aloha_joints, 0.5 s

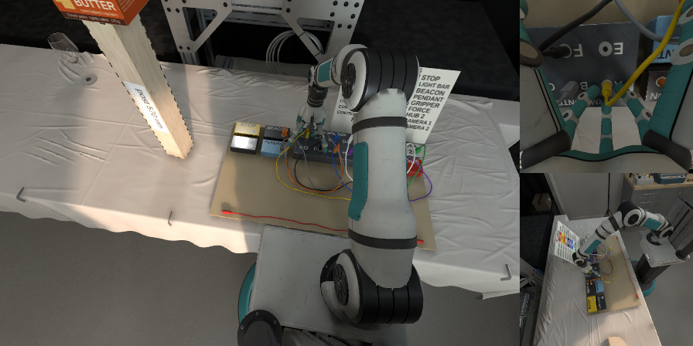R joints -10 54 80 1 56 -25, 632 102 83, -18 -2 -98, 82 55 -16, 97, tips 0 -118 127, 112 -37 129, 16 12 149, -18 25 145, -18 -7 149. Torso joints 663. Base. Camera 6 198 870, 46 8 -88, 17 -99 0
[-0.170, 0.944, 1.397, 0.017, 0.984, -0.430, 0.61, 0.000, -0.118, 0.127, 0.112, -0.037, 0.129, 0.016, 0.012, 0.149, -0.018, 0.025, 0.145, -0.018, -0.007, 0.149, 0.663, 0.000, 0.000, 0.000]

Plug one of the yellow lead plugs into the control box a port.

[-0.170, 0.770, 1.536, 0.002, 0.899, -0.403, 0.65, 0.000, -0.118, 0.127, 0.112, -0.037, 0.129, 0.015, 0.015, 0.147, -0.023, 0.030, 0.147, -0.020, -0.007, 0.148, 0.662, 0.000, 0.000, 0.000]
